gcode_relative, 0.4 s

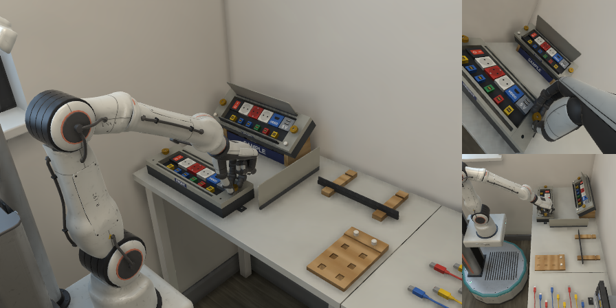R 517 87 76, 2 1 -100, 97 24 2, 15, tips 16 48 176, 35 82 177, 10 87 178, -14 61 79, -31 59 72. Base. Camera -303 -835 929, 57 64 -52, 71 -70 -8

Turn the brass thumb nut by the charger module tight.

G91 G1 X-0.5 Y-0.3 Z3.0 A-0.3 B0.0 C9.2 S22.6
M100 (thumb) -2.1 -11.1 1.7
M100 (index) 0.5 7.4 1.0
M100 (middle) 0.4 8.0 1.2
M100 (ring) 0.6 -1.1 1.0
